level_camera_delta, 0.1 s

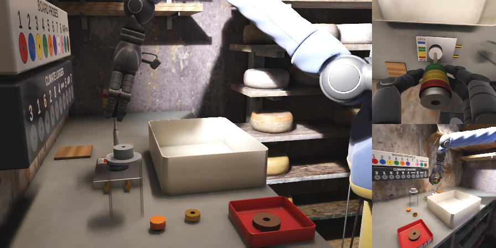R -186 177 873, -27 96 -4, 18 1 -98, 43, tips 0 -33 176, 15 33 178, -15 33 178. Base. Camera 1222, 0 24 97, 100 1 0

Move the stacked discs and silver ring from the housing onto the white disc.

R500519500500500500485t500512496i500490497m500491498 B500500500
